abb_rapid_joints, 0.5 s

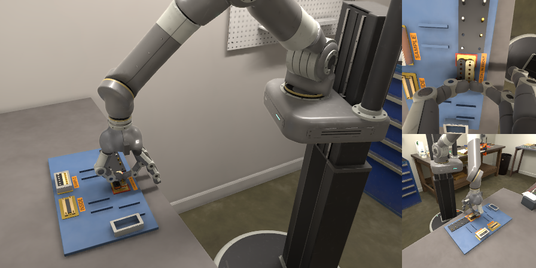R joints -36 49 -33 102 28 45 132, 609 108 918, 4 1 -100, -95 -30 -4, 0, tips 0 -11 158, 30 94 177, 0 9 160, -30 95 176. Torso joints 855. Base. Camera 514 965 1566, -13 -85 -51, -99 12 4
MoveAbsJ [-36.4,48.8,-32.8,102.3,28.5,45.0,131.8], vmax, fine, tool0;
g_MoveTo 0.0;
Set_thumb [0.0,-11.3,158.1];
Set_index [30.3,94.3,176.6];
Set_middle [0.0,9.2,160.2];
Set_ring [-30.3,94.6,176.2];
Set_torso [855.4];
Set_base [0.0,0.0,0.0];

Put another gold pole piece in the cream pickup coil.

MoveAbsJ [-35.4,49.0,-31.5,102.0,27.8,44.2,132.6], vmax, fine, tool0;
Set_thumb [0.0,1.6,150.1];
Set_index [30.3,94.2,176.7];
Set_middle [0.0,-10.9,148.2];
Set_ring [-30.3,94.4,176.2];
Set_torso [853.9];
Set_base [0.1,0.0,0.0];
